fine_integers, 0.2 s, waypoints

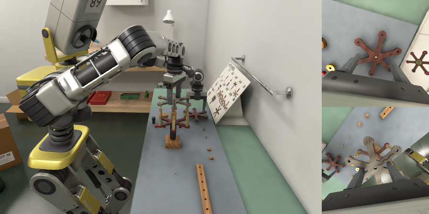R 411 115 1015, 0 0 -100, -51 -86 0, 63. L 550 397 826, 0 0 -100, 100 0 0, 85. Base. Camera 383 -717 1386, -3 90 -44, 100 3 0
41141,11517,101526,30289,-8248,-5,6263,55011,39729,82641,-22177,-22229,-76,8460,0,0,0

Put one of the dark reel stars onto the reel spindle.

40976,8582,101523,30287,-8257,-7,5775,55260,39563,80829,-22271,-22118,-63,8460,-2,4,3
